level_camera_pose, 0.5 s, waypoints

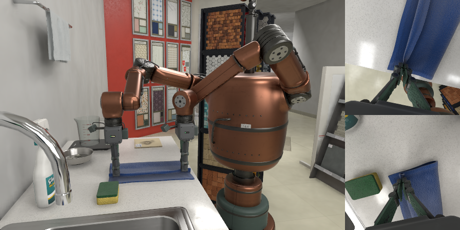R -215 385 847, 1 100 1, -16 -1 99, 3. L 47 384 890, 1 100 0, -15 0 99, 3. Camera 421, 0 19 98, 100 0 0
R446596462501600501484499599003 L512596472501600500485500599003

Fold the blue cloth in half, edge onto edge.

R447598458501600500484500599016 L512598468501600499484501599016
